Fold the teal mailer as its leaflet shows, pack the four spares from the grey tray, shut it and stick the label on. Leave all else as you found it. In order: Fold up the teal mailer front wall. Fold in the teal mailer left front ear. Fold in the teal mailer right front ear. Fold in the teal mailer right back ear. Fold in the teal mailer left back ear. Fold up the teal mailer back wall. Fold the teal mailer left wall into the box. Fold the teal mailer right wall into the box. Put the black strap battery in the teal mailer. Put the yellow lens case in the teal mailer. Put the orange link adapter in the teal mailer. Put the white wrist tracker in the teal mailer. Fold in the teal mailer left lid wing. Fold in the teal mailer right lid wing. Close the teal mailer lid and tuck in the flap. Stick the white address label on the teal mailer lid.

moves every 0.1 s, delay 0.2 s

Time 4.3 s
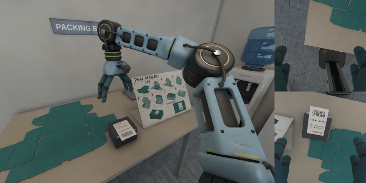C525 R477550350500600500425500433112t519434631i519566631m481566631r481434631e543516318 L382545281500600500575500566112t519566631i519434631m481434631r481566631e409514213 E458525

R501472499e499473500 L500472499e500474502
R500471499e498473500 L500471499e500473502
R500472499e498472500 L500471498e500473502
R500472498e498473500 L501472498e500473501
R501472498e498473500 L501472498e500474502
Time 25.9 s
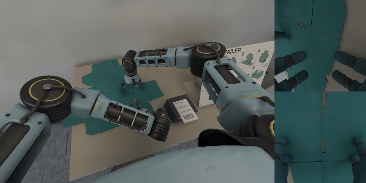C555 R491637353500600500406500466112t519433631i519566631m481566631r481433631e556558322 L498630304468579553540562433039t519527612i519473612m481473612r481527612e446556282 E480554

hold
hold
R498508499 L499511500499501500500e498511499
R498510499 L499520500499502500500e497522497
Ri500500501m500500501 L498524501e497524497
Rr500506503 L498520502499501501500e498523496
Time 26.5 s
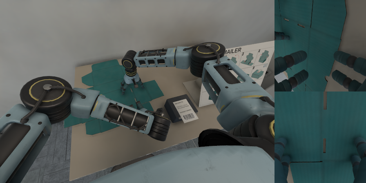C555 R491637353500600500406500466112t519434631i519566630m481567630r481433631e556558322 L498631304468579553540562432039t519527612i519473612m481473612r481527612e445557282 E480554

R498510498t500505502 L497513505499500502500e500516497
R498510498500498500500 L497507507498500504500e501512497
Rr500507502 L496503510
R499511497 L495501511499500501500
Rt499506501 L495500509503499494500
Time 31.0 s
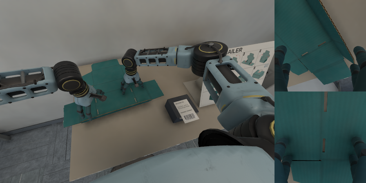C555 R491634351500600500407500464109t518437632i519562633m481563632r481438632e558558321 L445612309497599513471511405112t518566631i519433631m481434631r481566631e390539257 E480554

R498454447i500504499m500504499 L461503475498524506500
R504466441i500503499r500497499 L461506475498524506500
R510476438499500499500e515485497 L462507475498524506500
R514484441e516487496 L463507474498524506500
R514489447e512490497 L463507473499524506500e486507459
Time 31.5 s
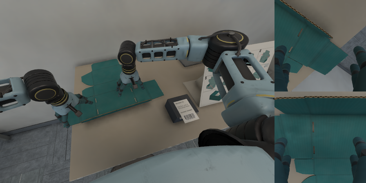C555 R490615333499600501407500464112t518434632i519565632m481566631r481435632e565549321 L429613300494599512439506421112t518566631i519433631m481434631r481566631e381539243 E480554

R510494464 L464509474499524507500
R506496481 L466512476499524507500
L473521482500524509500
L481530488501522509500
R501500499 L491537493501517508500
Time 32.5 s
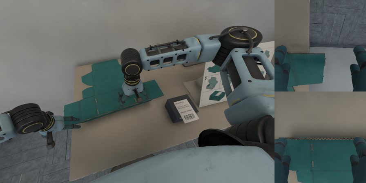C555 R494612317500600500407500464112t518434632i519566631m481566631r481434631e570546320 L410631288484597517407491464112t518566631i519433631m481434631r481566631e374547224 E480554

hold
hold
hold
R501500500 L502499499
hold
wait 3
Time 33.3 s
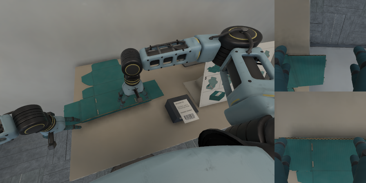C555 R494612317500600500407500464112t518434632i519566631m481566631r481434631e570546320 L411631288484597518407491464112t518566631i519433631m481434631r481566631e374548224 E480554

R503506494500501500500 L501499498505500502500
R504514490e501502500 L502498496509500503500e498508486
R503524491e500502501 L503498494513500505500e498512480
R501533498500501501500e496515502 L503498493514500505500
R498543506 L502498495
R496550512 L501499497506500502500
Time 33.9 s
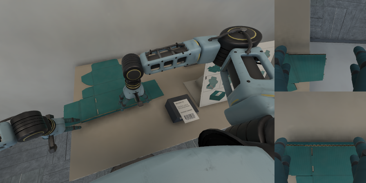C555 R495617315500600500406500465112t518434632i519566631m481566631r481434631e570546320 L411630287481594527407492463112t518566631i519433631m481434631r481566631e373549221 E480554

R496547512
R498539508
R500528503501500500500
R501519500
R501511499
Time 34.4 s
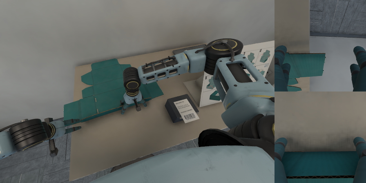C555 R493634319500600500406500466112t518434632i519566631m481566631r481434631e567555320 L411630286478592534408492463112t518566631i519433631m481434631r481566631e373551217 E480554

Rr500501500
R502506499
hold
Rm500498501r500502501
Rm500497501r500503501
Rt500500499 L508500505497499499500
L521500514492499497500
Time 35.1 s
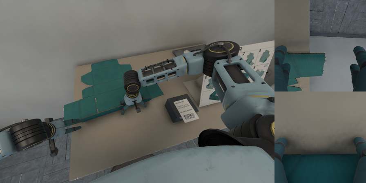C555 R493637319499600501406500466112t518434631i519566631m481568631r481433630e566557321 L411630287479592534408492463112t518566631i519433631m481434631r481566631e373551218 E480554

L525501524489499496500
Rm500496502r500504502 L516500531490500496500e510492549
L504500534492500497500
Rt500500501 L497500534492500497500
Rm500495502r500504502 L498501535492500496500
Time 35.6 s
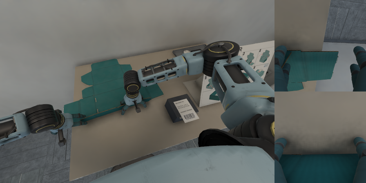C555 R493637319499600501406500466112t518434630i519566631m481568630r481433630e566557321 L417631294482596523408491463112t518566631i519433631m481434631r481566631e375550231 E480554

Rr500505502 L502502537492500495500
L507504538492500493500
Rm500495502 L514506536491501491500
L520506532490501490500i500500499
Ri500500499m500494502r500506502 L527506525490500490500
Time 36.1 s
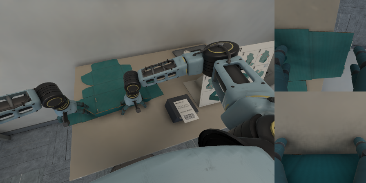C555 R493637319499600501406500466112t518434631i519566631m481567631r481433630e566557321 L417632308489599511407493464112t518566631i519434632m481434631r481566631e380550244 E480554

L532504518493500492500
Rt500501499 L535502509i500497499e516503521
Ri500500501r500506503 L535501501499500498500e513500516
Ri500500501m500493503 L533500494i500496499
Rr500507503 L531500489i500496498
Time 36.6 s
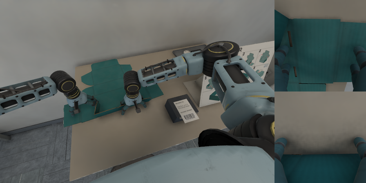C555 R493637319499600501406500466112t518434631i519566630m481567630r481433630e566557321 L429634317500600500406500465112t518566631i519436632m481434631r481566631e388553257 E480554

Rt500499501 L527500483i500496498
L521500484
Rm500492503 L513500488i500497499
Rr500507503 L513495497
L522486506
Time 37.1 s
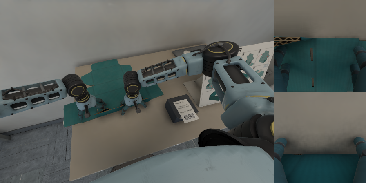C555 R493637319499600501406500466112t518434631i519566631m481567631r481433631e566557321 L440634312500600500406500465112t518566631i519433630m481434631r481566631e391553260 E480554

Rm500492503r500508503 L527472509
Rm500492503e500503500 L522458507e509481510
L512451501i500498500e501477501
Rt500501499m500491503r500508503 L507450492i500501501e495475494
L509461479i500502501e494480492
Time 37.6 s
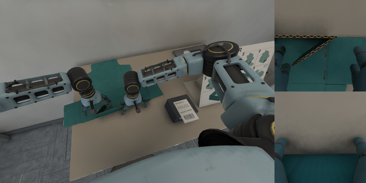C555 R493637319499600502406500466112t518434631i519566631m481567631r481433631e565557321 L448625313500600500407500465112t518566631i519432630m481434631r481566631e394550263 E480554

L514476465
Rr500509502 L515493463
Rr500509503 L510505474i500501500
Rt500499501m500490504 L504516488
Ri500499499r500509503 L501527498
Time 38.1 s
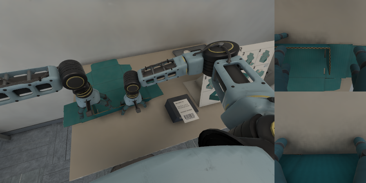C555 R493637319499600502406500466112t518435630i519566631m481567631r481433631e566557321 L452612303500600501406500465112t518566631i519433631m481434631r481566631e391542260 E480554

L499538503
L498548507
R501501499 L497549507e508523508
R501494499t500500499i500501500m500489503r500510503 L498544505e506519506
R511489502501500500500 L499533503e506514505
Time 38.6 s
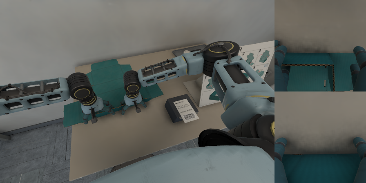C555 R493637319499600501406500466112t518434632i519565630m481567631r481433631e566557321 L452626303500600500406500465112t518566631i519434631m481434631r481566631e392548261 E480554

R528488508505500500500m500490503r500508503 L500524500e505510504
R544489514510500500500r500502501 L500513500e504506503
R553492518512500500500m500503499r500494498 L501507498
R556494520513501501500m500508498r500493498
R556494522513501501500r500493498 Lr500498500
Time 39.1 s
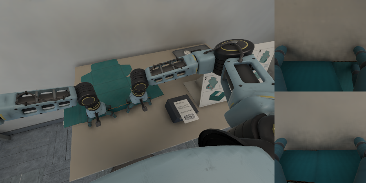C555 R502634322499600508406502466112t518434631i519566630m481557634r481442634e573555319 L452637304500600501406500465112t518566631i519434631m481434631r481567631e394554263 E480554

R556494521513501501500m500506498r500496499 Lr500498501
R555494521513500500500 Lr500497501
R545495517511500500500
R528497510
R513499504
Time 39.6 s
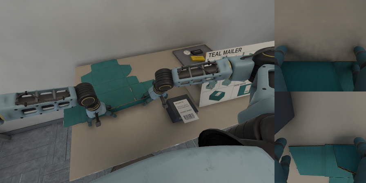C555 R525631332497597526406506467112t518434631i519566630m481566631r481434631e596552307 L452637304500600501406501465112t518566631i519434631m481434631r481568630e393554263 E480554

Lm500499500r500496502
R500500500501501499500
hold
Lm500500499r500495502
R499500499500500500500
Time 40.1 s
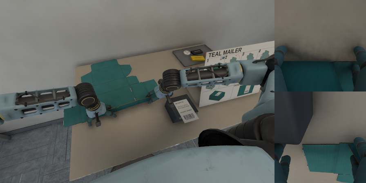C555 R530631334498595530406508468112t518434631i519566630m481566631r481434631e602552301 L452637305500600501406500465112t518566631i519434631m481434631r481567631e393554263 E480554

hold
R499499500498499499500
R497499503496499499500 Lr500494502
R493499512495499498500 Lm500500501
R488500521495499498500e481494518
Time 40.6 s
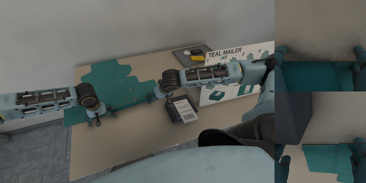C555 R530631334498596529406508467112t518434631i519566630m481566631r481434631e601553302 L452637304499600501406500465112t518566631i519434631m481434630r481567631e394554263 E480554

R484501527495499498500 Lm500500501
R481501529494500498500 Lr500494503
R476502527492500498500i500500501
R472503524491500499500
R467505518489500500500 Lr500493502
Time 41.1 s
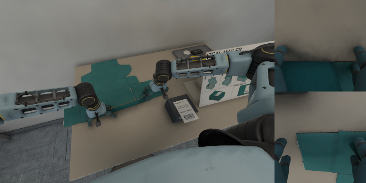C555 R525631343501598521406508466112t518434631i519566631m481566631r481434631e594551308 L452637305500600501406500465112t518566631i519434631m481434631r481567631e394554263 E480554

R465506513488500501500
R463506505488500502500
R464505497489500502500i500502499 Lr500493503
R467503488493500501500
R471502481e478500507
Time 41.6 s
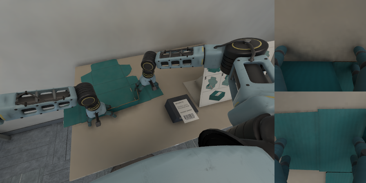C555 R511634348501600505407502464112t518434631i519565632m481566631r481434631e579552317 L452637304500600501406500465112t518566631i519434631m481434631r481567631e394554263 E480554

R477500476499500500500 Lr500492503
R482500472i500504498
R489500469
R494500469i500504498
R498500477 Lm500501501
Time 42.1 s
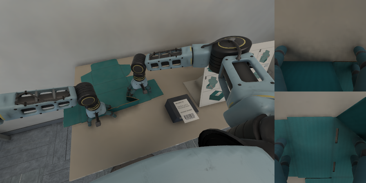C555 R501634340500600500407500464112t518434631i519565632m481566631r481434631e570553320 L452637304500600501406500465112t518566631i519434631m481433631r481567631e394553263 E480554

R500500489t500506501i500495500m500494500r500506500 Lr500492503
R503500512t500513501i500487501m500488500r500512500
R507500530t500512500i500487500m500489499
R514500539t500511499i500488500m500489499r500510499 Lr500492503
R520499538500499501500t500511500i500489500m500489500r500510500 L501502498m500502500
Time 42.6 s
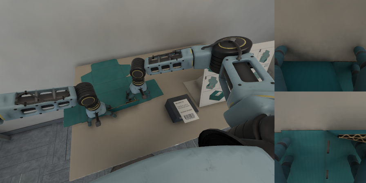C555 R500634335500600500406500465100t518443632i519559631m481558632r481442632e571553320 L452637304500600502406500465112t518566631i519434631m481433631r481566631e394553263 E480554

R523494535498500505500t500512493i500488496m500488495r500511498 L501484497
R520489534497500510500t500513487i500488491m500487489r500511492 L502462495t500494500i500506500m500507500r500490501
R510483537495500516500t500516482i500484484m500482482r500513486e513500496 L502442495t500488500i500512500m500512500r500488499
R499481539493500520500t500512487i500485484m500486485r500515483e504503498 L500435498t500489500i500512500m500511500
R488483541492500522500t500505494i500492491m500495494r500512487e491508502 L492447515t500489500i500511500m500511500r500492499
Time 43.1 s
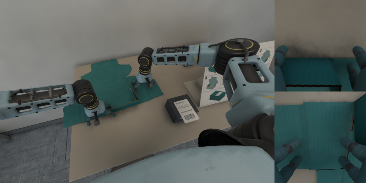C555 R508632350494600497407493464061t519463622i519540626m481540624r481458627e575553318 L452630303500600501406500465109t519562631i519437631m481438632r481558633e393552261 E480554

R482488540492500523500t500502498i500496495m500496496r500505494 L484465535t500493500r500496500
R479494538492500524500i500500499m500498499r500500501 L477482552t500494501i500510501m500509501r500491501
R477499535492500524500t500504498i500495498m500493497r500503500 L474491560t500485500i500524500m500523500r500476499
R480504527492500523500t500501499i500498499m500499499r500503498 L473496562t500497499i500503499m500502499r500498499e521502519
R483508518492501522500t500503499i500494498m500495498r500507496 L473501561t500494499i500509499m500508499r500493499
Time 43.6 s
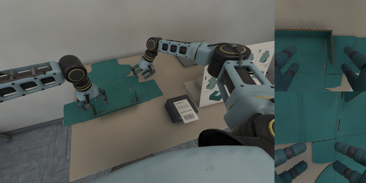C555 R502627367463592485414460467040t519473612i519529614m481528613r481470614e572558318 L447614314500600500406500465078t519547632i519453632m481453632r481547632e393544261 E480554

R490507508495501516500t500498501i500501499m500502500r500500498 L474514557t500505499i500491499m500492499r500509499
R495504503m500502500 L476528552t500504500
R498501500 L478540546
L480547540r500503500
L485548528i500499500
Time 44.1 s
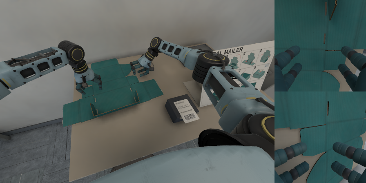C555 R496628373442579478427438472038t519473612i519527612m481527612r481473612e562566319 L437618339501600499406500465073t519545631i519456631m481456631r481544631e403547270 E480554

L491545515
L497535505
L499524500
L500513498
hold
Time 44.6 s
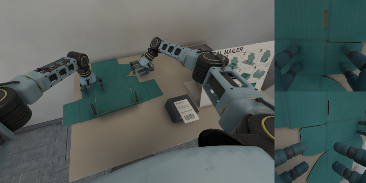C555 R496628373442579478427438472039t519472612i519528612m481527612r481473612e562566319 L432636348500600499406500465075t519546631i519454631m481454631r481546631e416560276 E480554

L499508498
hold
hold
hold
hold
hold
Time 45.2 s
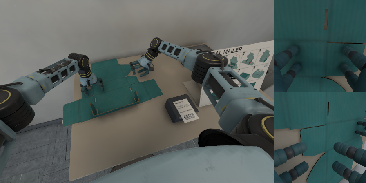C555 R496628374442579478427438472039t519472612i519528612m481527612r481473612e561566320 L432636349500600500406500465076t518546631i519454631m481454631r481546631e416561277 E480554

R497500499
hold
Lm500499500
Lt500501500
Li500500501
Lt500501501
hold
R500506500 L499509498
R500517501 L499510498
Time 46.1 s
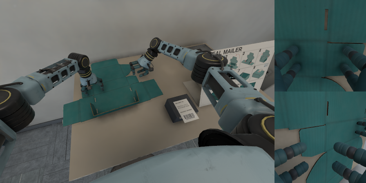C555 R495628374442579478427438472039t519472612i519528612m481527612r481473612e561566320 L432636349500600500406500465076t518546631i519454631m481454631r481546631e416561277 E480554

R500524501499501499500 L499511498
R498523500
R495517499
R493510498
R491506497 Lt501501500m500500501
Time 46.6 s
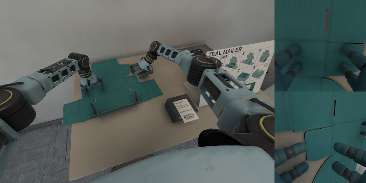C555 R495634374442579478426438473039t519472612i519528612m481527612r481473612e557569319 L432636349500600500406500465076t518546631i519454631m481454631r481546631e417561277 E480554

R490503497e495498499
R491500497
R493497498
R494495498 Lt500501500
R494492498500500501500
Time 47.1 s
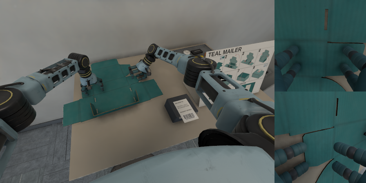C555 R493637374443579478426439473039t519473612i519528612m481527612r481473612e554570320 L432636350500600500406500465076t519546631i519454631m481454631r481546631e416561277 E480554

R493489497
R491484497t500501499 Li500499500m500499500
R488480496 Lr500499500
R485477494
R481477493t500501499 Lm500499500
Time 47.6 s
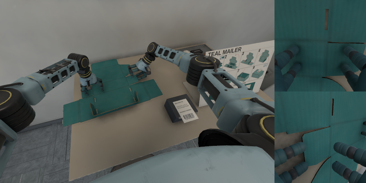C555 R492634373443579479426439473040t519472612i519528612m481527612r481472612e556568320 L431636349500600500406501465076t519547631i519455631m481455631r481547631e415561277 E480554

R477477491 Li500498501r500498501
R473480490 Lt500500501
R469484488 Lm500499500r500498501
R468491488t500499501 Lt500500501m500499500
R467499487r500498502e486498502 Li500498500m500499500r500498500
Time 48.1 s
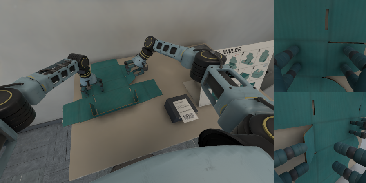C555 R486624371443579479425439473037t519474610i519528612m481527612r481474610e558564321 L431636350500600500406500465076t519547631i519455631m481454631r481547631e416562277 E480554

R467507488500500498500t500497503
R469514488502500494500r500496503
R468522488504500488500t500494504r500494504
R466529487506500483500t500492505r500491505
R466535488507500480500t500492504r500493504 Lt500501500r500501500
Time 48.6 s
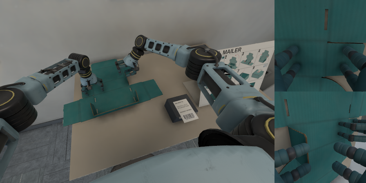C555 R474622367445581480424441472033t519478609i519528612m481527612r481478609e553562322 L432637350500600500406500465076t518546631i519454631m481453631r481545631e417562278 E480554

R470535489508500479500t500498500r500496501
R479531492508500482500t500502499i500497499m500498499r500502499
R488520495505500488500t500505498i500494498m500494498r500507497 L500511498
R501500501504500491500t500507497i500491496m500491496r500510495
R515477506505500488500i500494497m500493497
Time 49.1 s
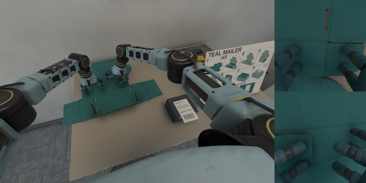C555 R463635362468594487412465468040t519471613i519527612m481527612r481471613e534564319 L432636349500600500406500465076t519546631i519454631m481454631r481545631e417561277 E480554

R522459503506500484500t500497500i500505502m500505502r500496501e511465509 L499504498500500499500t500493492i500511487m500512487r500489487
R522449491507500480500e514453508 L496491497501500497500t500486484i500515484m500515484r500485483
R515457471507500481500t500495502 L491480496503500493500t500482483i500517483m500517483r500484483
R506475450505500485500t500498501 L486473494506500487500t500491494i500506498m500506498r500495498e463486484
R502498436503500491500 L482477492507500483500t500492497i500513495m500513495r500487495
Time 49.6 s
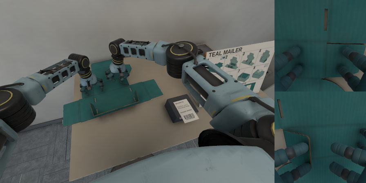C555 R468627362486599494407485466034t519474611i519524611m481524611r481475611e535555319 L432637348501600500406500465060t519539624i519463623m481463623r481537622e416561276 E480554

R502519434501500495500 L480483492508500480500t500499499i500502498m500502498r500497498
R504525446 L479487494508500479500t500494496i500510494m500510494r500490494
R504519467 L480490494508501479500t500501497i500497497m500497497r500503497
R503509484 L480494494508501479500t500498498i500502498m500502498r500498498
L482498493508501479500t500502499i500495499m500495499r500505499
